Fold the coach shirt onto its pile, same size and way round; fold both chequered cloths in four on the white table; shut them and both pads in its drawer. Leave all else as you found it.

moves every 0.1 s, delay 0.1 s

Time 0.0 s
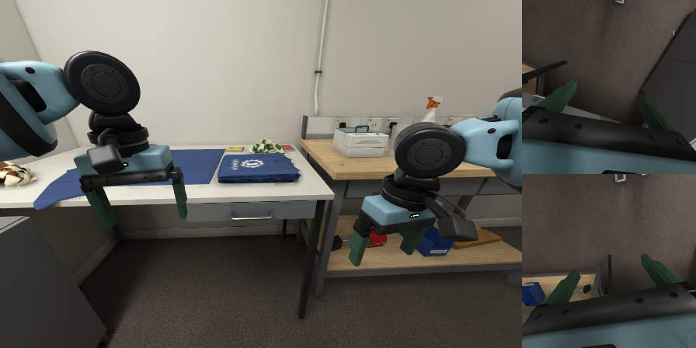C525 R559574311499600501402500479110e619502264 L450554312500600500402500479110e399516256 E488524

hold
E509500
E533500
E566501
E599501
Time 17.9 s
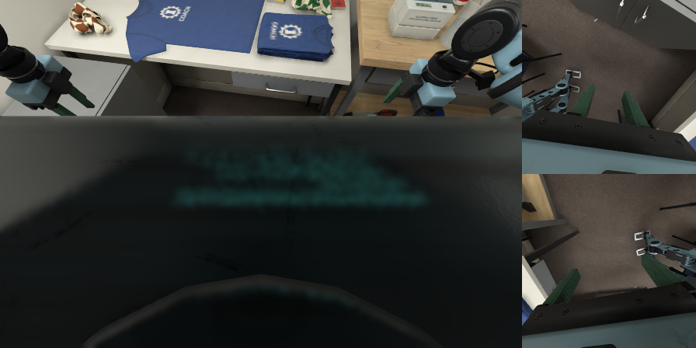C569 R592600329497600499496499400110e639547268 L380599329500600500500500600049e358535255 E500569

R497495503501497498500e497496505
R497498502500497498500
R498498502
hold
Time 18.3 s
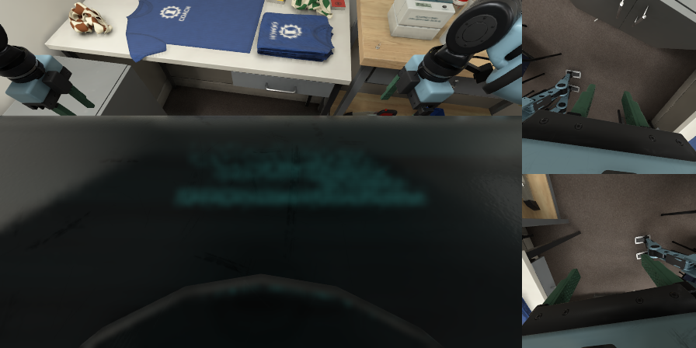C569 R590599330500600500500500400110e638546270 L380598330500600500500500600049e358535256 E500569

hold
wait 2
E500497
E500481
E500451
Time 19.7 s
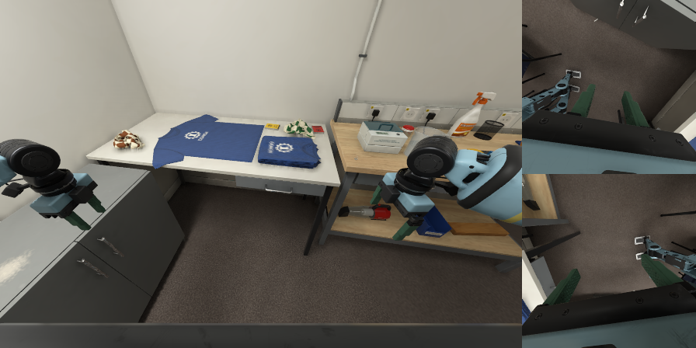C540 R590609324500600500500500400110e637556263 L380608323500600500500500600049e358544249 E500540

hold
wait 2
E491499
E469495
E438489
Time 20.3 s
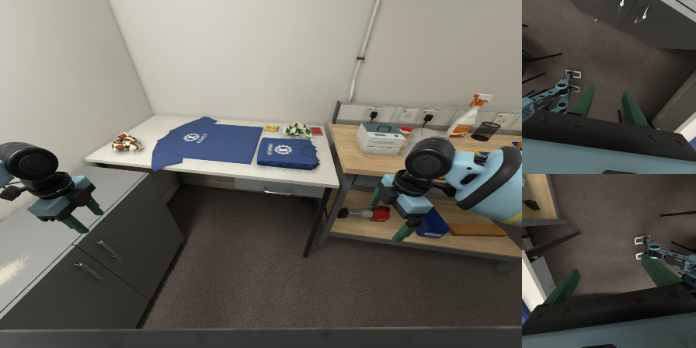C540 R589609325500600500502500400110e637556266 L379608321500600500498500600049e357545246 E499540

E406482
E378477
E357473
E346471
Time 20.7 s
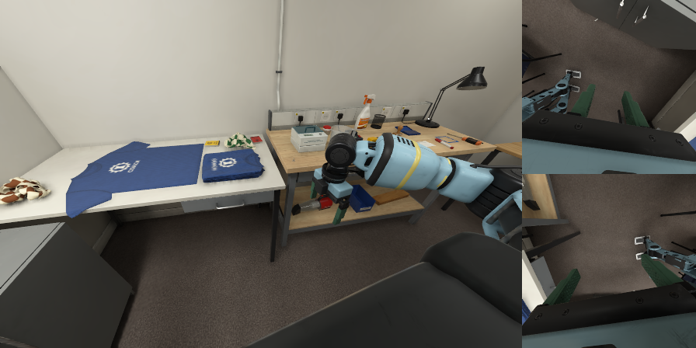C536 R543610351500600500541500409110e611558316 L351610265500600500459500591049e361546188 E476536

E344470
E352472
E369476
E396481
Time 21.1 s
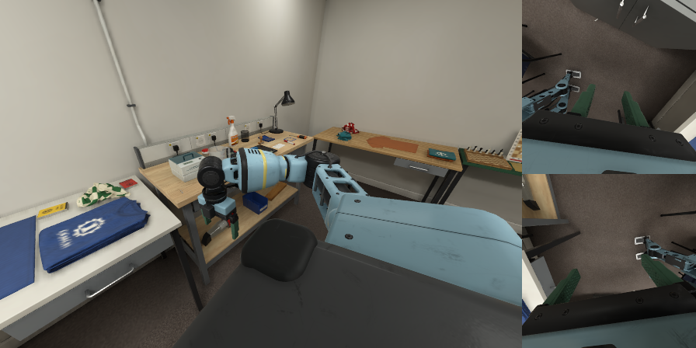C528 R449614347500600500591500459110e523562365 L364613155500600500409500541049e422550104 E434528

E429487
hold
hold
hold
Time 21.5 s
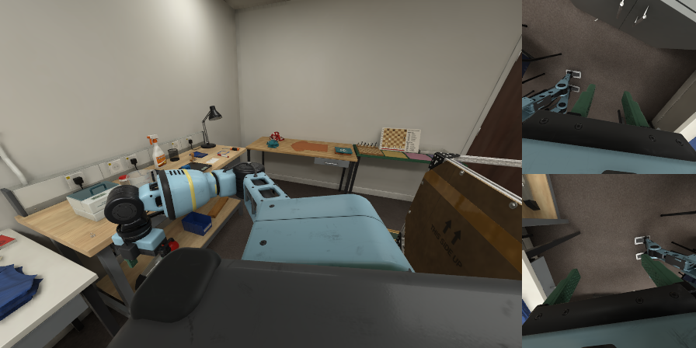C525 R422615331500600500598500482110e489563367 L385615124500600500402500517049e454551089 E420525

hold
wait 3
E505501
E523505
E551511
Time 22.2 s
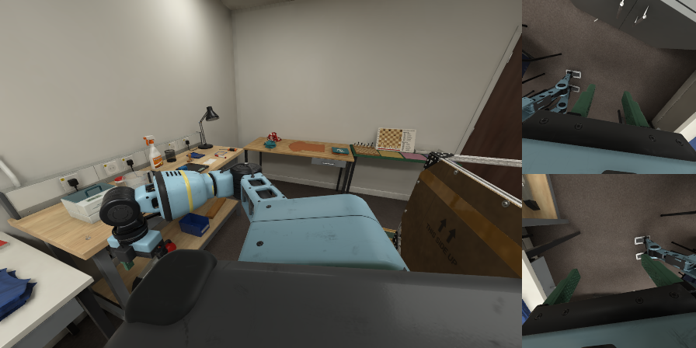C525 R424615333500600500598500480110e492562367 L383614127500600500402500519049e451551090 E421525

E584517
E614524
E638529
E653532
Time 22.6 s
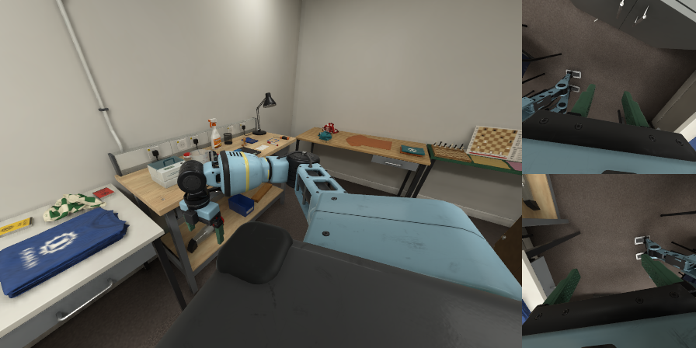C530 R465613353500600500586500448110e540561362 L356613173500600500414500551049e408549115 E441530

E657533
E652532
E637529
E613524
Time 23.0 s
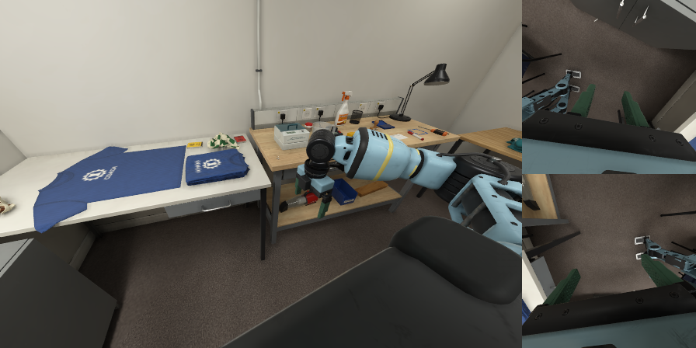C538 R550610349500600500535500407110e616557309 L354609274500600500464500593049e359546196 E479538

E582518
E548510
hold
hold
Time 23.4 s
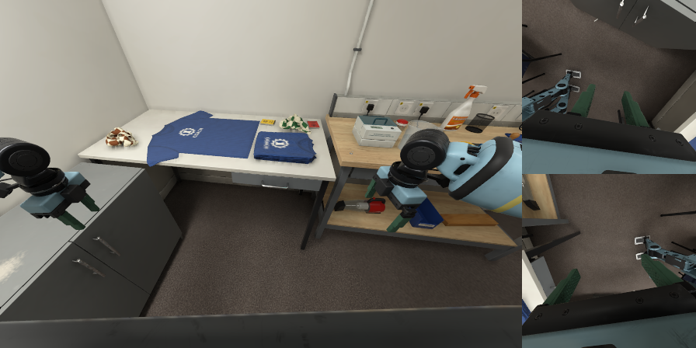C542 R589608325500600500502500400110e637556266 L379608322500600500498500600049e357544247 E499542

hold
hold
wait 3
B503502500
B507505499
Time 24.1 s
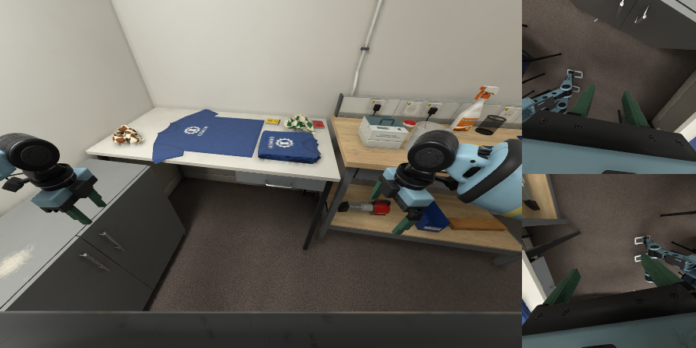C542 R590608324500600500500500400110e637556264 L380607323500600500500500600049e357544249 E500542

B512508498
B516511497
B521514497
B525516497
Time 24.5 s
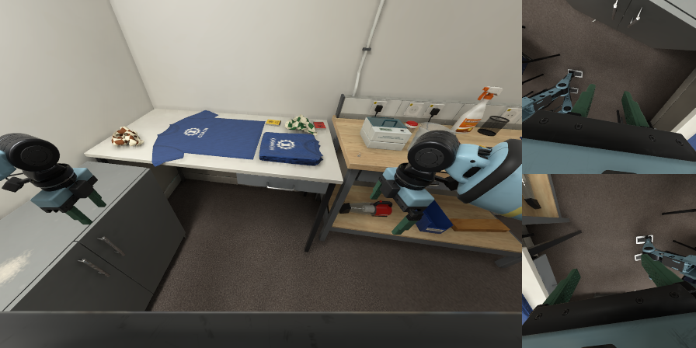C542 R590608324500600500500500400110e638556263 L380608323500600500500500600049e358544248 E500542

B530519496
B534522495
B538525494
B540527494
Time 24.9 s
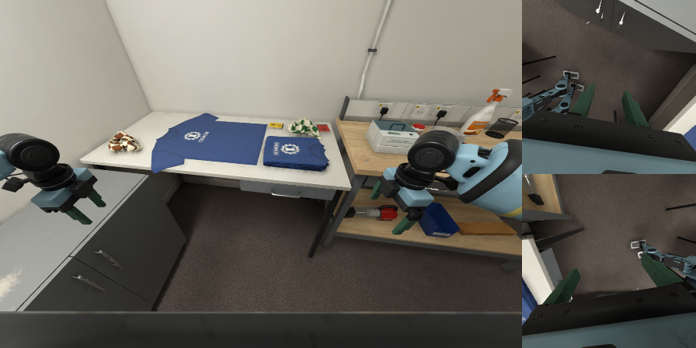C542 R590608324500600500500500400110e637556264 L380608323500600500500500600049e357544249 E500542

B544529494
B548531493
B551533493
B552534492
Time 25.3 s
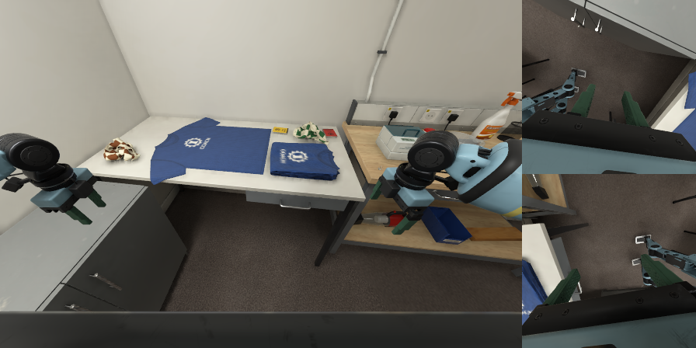C542 R590608324500600500500500400110e639556262 L380607323500600501500499600049e359544246 E500542

B554536492
B557537492
B558538492
B559539491
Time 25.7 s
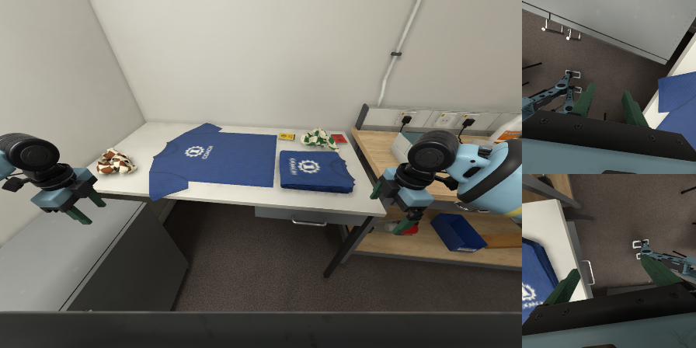C542 R590608324500600500500500400110e639556261 L380607324500600500500500600049e360544246 E500542

B560539491
B560539491
B560539492
B560539492
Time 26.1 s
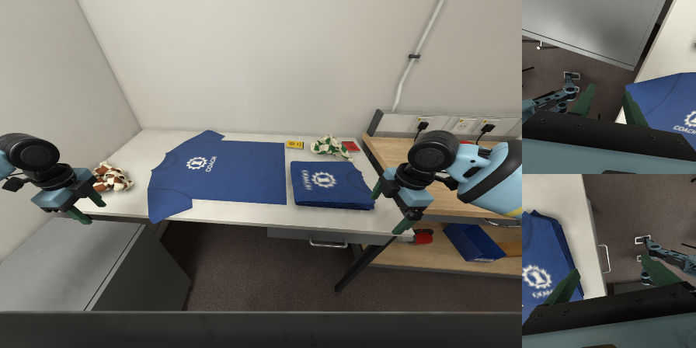C542 R590608324500600500500500400110e640556261 L380608323500600500500500600049e360544245 E500542

B560539491
B558538491
B557537492
B555536492
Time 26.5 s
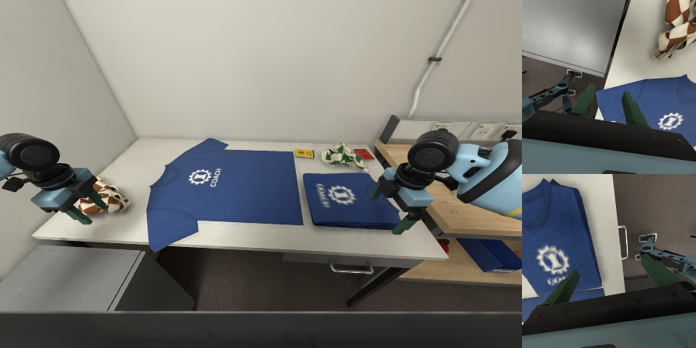C542 R590608324500600500500500400110e638556263 L380608323500600500500500600049e358544249 E500542

B554535492
B551533492
B547531493
B544529494
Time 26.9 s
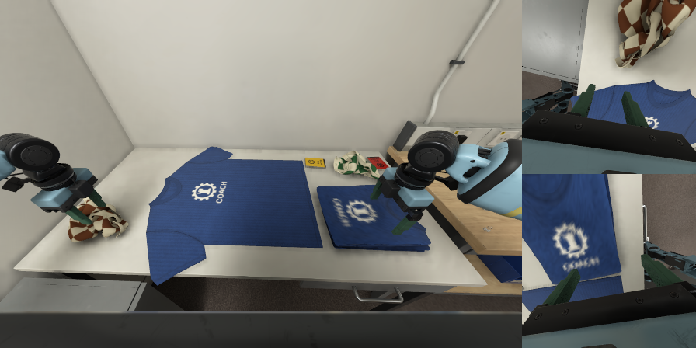C542 R590608324500600499500499400110e638556263 L380608323500600500500500600049e358544249 E500542

B542527494
B538525495
B534523495
B530520496
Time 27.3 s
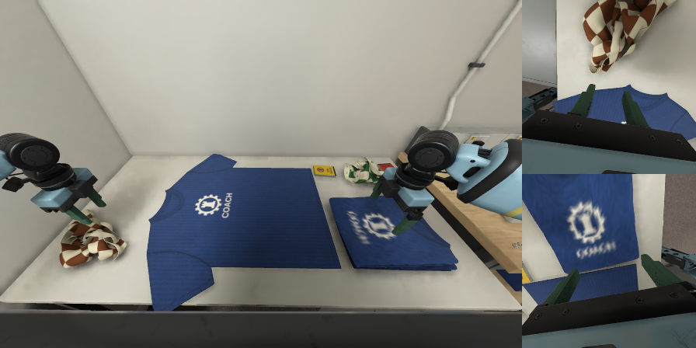C542 R590608324500600499500499400110e638556263 L380608323500600500500500600049e358544249 E500542

B526517496
B522514497
B517511497
B512508498
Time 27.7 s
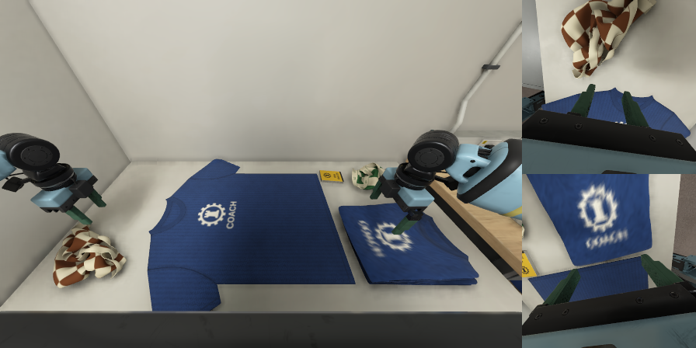C542 R590608324500600499500499400110e638556263 L380608323500600500500500600049e358544249 E500542

B507505499
L501499498
hold
hold
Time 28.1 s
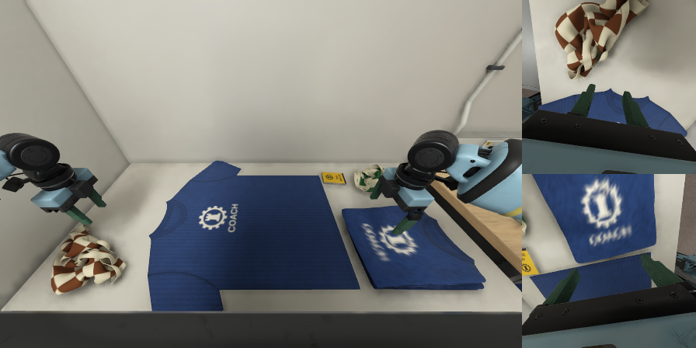C542 R590608324500600500500500400110e638556263 L380608323500600500500500600049e358544249 E500542

hold
hold
hold
R500498500 L500498500
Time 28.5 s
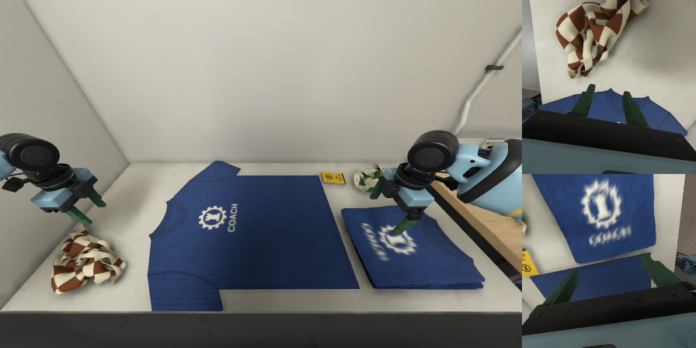C542 R590608324500600500500500400110e638556263 L380608323500600500500500600049e358544249 E500542

Re502503501 Le498505499
Re503507502 Le497510499
R500500500500500500500e504511503 L500500500500500500500e496515499
Re505510503 Le496516498
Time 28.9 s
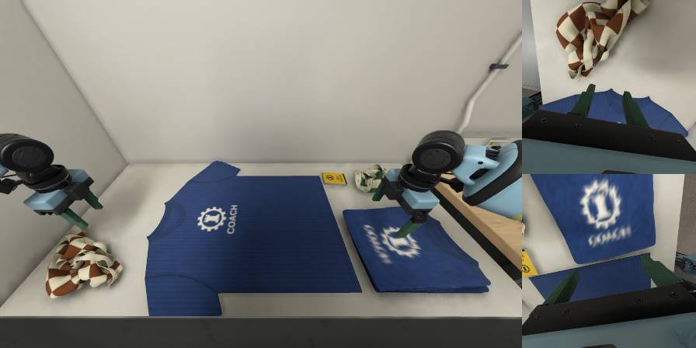C542 R590606320500600499500499400110e638555261 L380606320500600500500500600049e357544246 E500542

Re504514505 Le497520500
Re504516505 Le497522500
Re503516505 Le498522501
R501499500e502517506 L500499500e498521502
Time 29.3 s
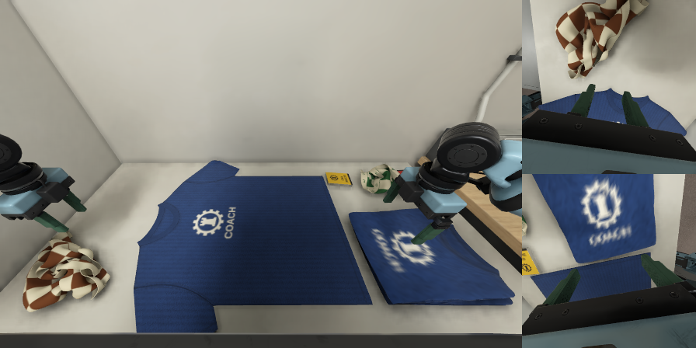C542 R590597311500600500500500400110e640552254 L380597311500600501500499600049e356543237 E500542

R501499500e502517506 L500500500e499521502
R500501500e501519507 Le499523504
R500500500e501518507 Le499522504
R500500500e500518507 L500500500e500521505
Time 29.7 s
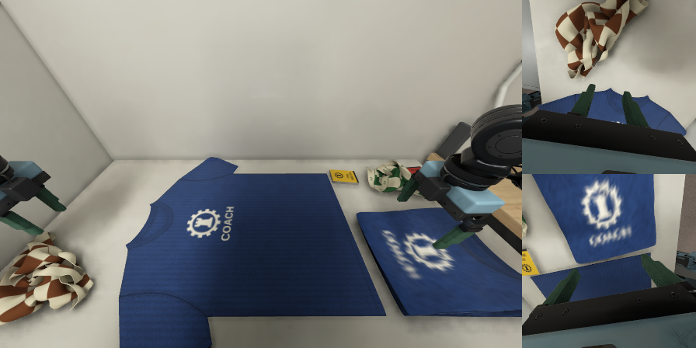C542 R590586304500600500500500400110e641549249 L380586304500600501500499600049e355542230 E500542

Re500518508 L500501500e500520505
R500501500e499515507 Le500516505
Re499510505 Le500511504
R500501500
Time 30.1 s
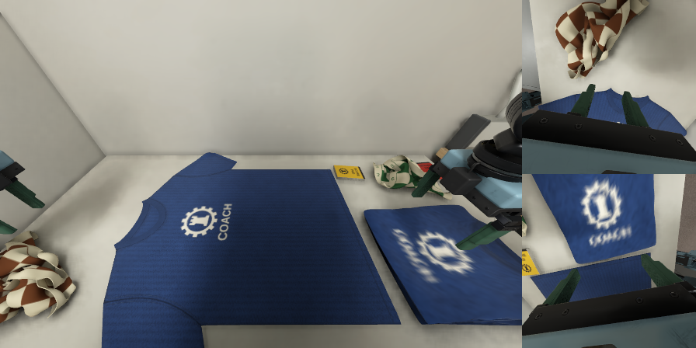C542 R590577300500600500500500400110e641547247 L380577299500600501500499600049e355541228 E500542

Re499504503 L500502500e500504502
hold
hold
hold
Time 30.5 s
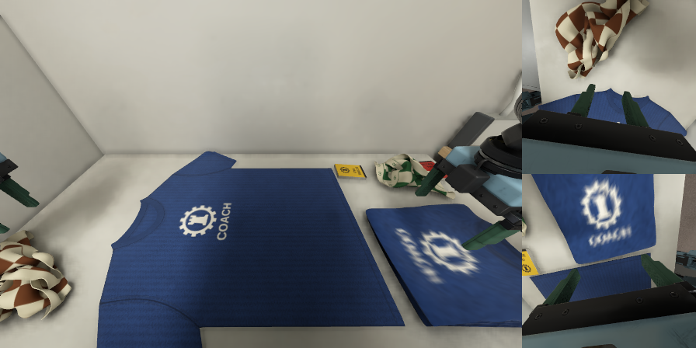C542 R590575299500600500500500400110e640547248 L380575298500600501500499600049e355541227 E500542

hold
hold
R497503506500500500495 L503502506
R494504512500500500486 L507503512
R491507520 L511505519
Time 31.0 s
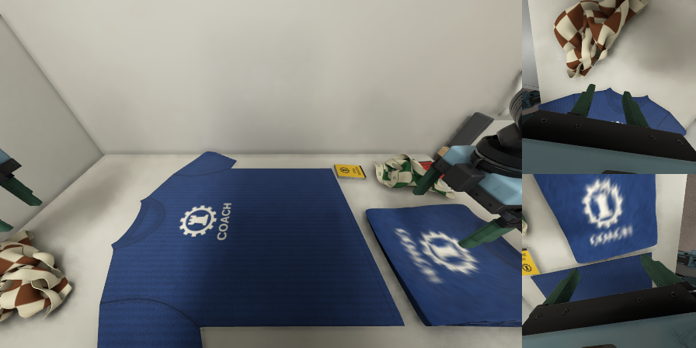C542 R589576301500600500500500400110e640548249 L381575300500600501500499600049e355541229 E500542

R489508526500500499473e489501522 L514506525
R486510532e485500527 L518507532
R483511536500500500469e484496527 L520507535499500500497
R482513538e480497530 L522508537
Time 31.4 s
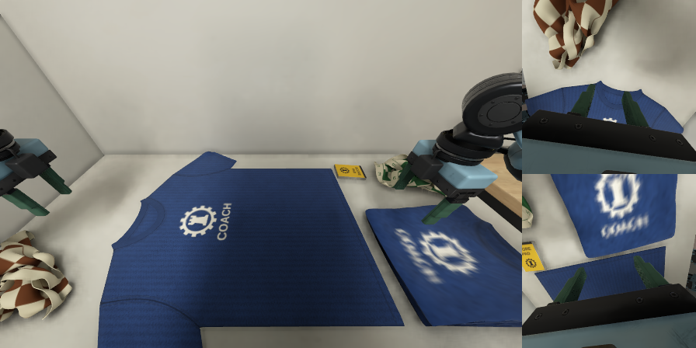C542 R583580314500600499500499400071e633548261 L389578314500600500500500600046e360537243 E500542

R483511539501500500485 L522508538
R482511539 L521507538
R482511539501499500488 L521507538501499500500
R482513539 L521509537
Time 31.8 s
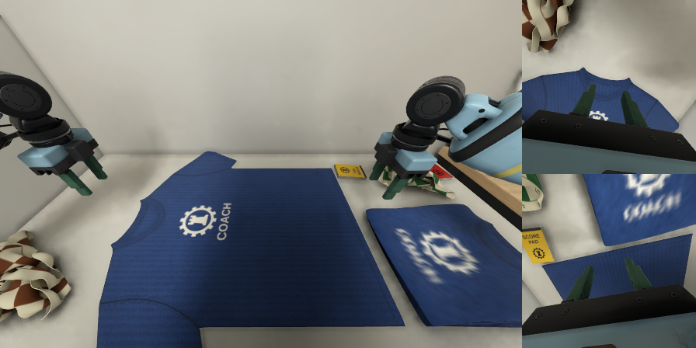C542 R577584329500600499500499400049e626548271 L397581328500600499500501600046e365535255 E500542

R484514538 L520511536501500500497e524497532
R487519534 L516519533500500500497
R492523529 L510528529
R494527528 L508535527
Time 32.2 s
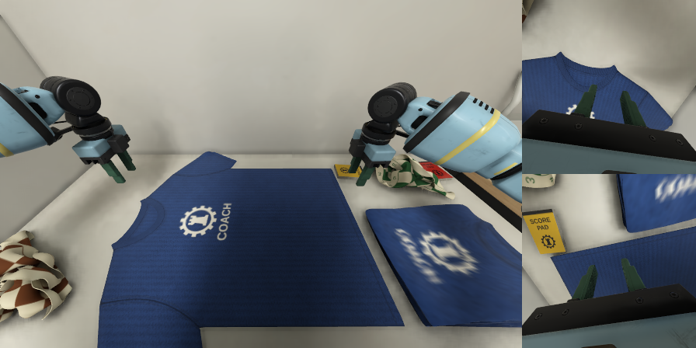C542 R570593346500600499501499400044e612551283 L406590344501600499499501600043e378536272 E500542

R495525527 L507533526
R495523524 L506530524501500501500
R496520520 L505525520
R497515515 L505519515
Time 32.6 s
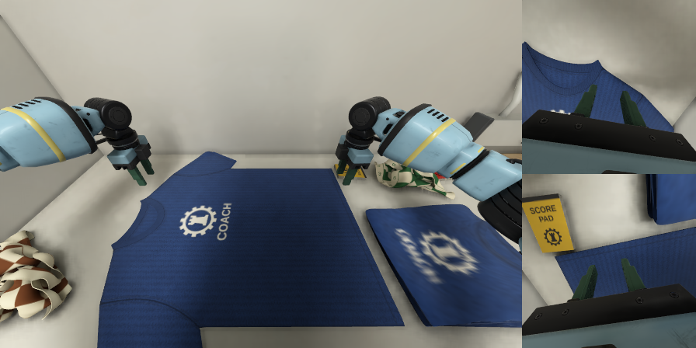C542 R569602355500600499501499400044e605554287 L408601353500600499499501600043e384541279 E500542

R498510511 L503513510
R499505506 L501507505
L500502502
hold
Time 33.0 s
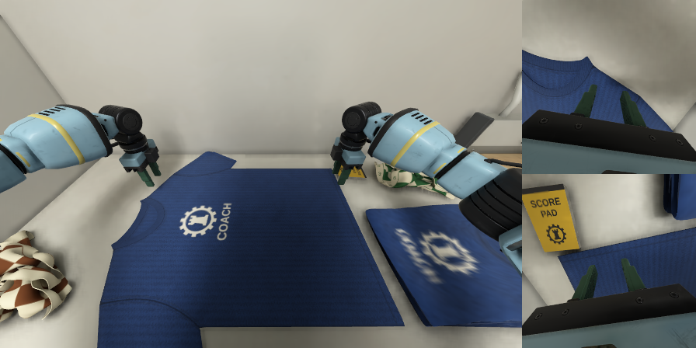C542 R568606359500600499501499400044e600556289 L409606357500600499499501600043e389544282 E500542

hold
R500503500 L501502500
R500505500 L501505500
R500508500 L502508500
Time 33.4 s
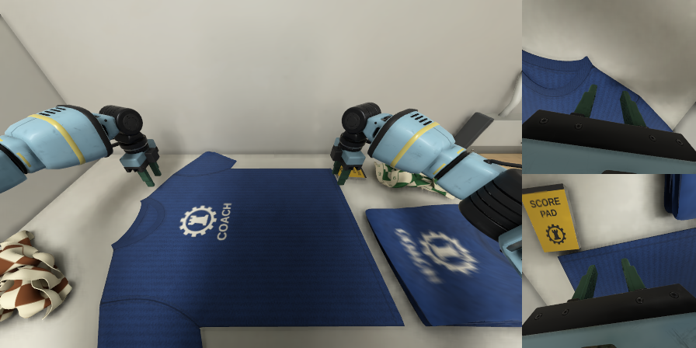C542 R568607359500600500501500400044e600556290 L410607357500600500499500600043e389545283 E500542

R500509500 L502509500e501500500
R501510500 L502509500
R501509500e502501498 L502508500501501500500
R500508500 L502508500
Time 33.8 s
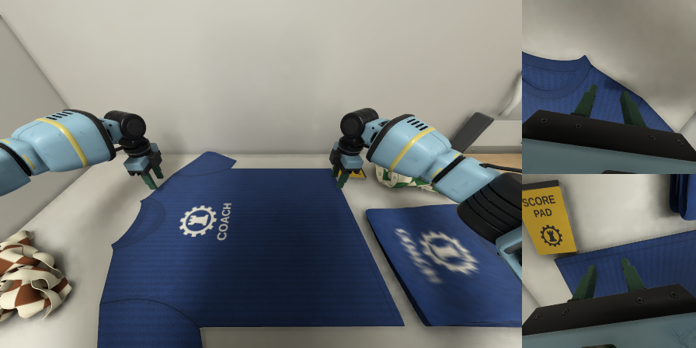C542 R568610359500600500501500400044e600558289 L410610357500600500499500600043e390545283 E500542

R500505500501500501500 L501506500
R500503500 L501503500
R501501500500500500500 L501501500
R500501500
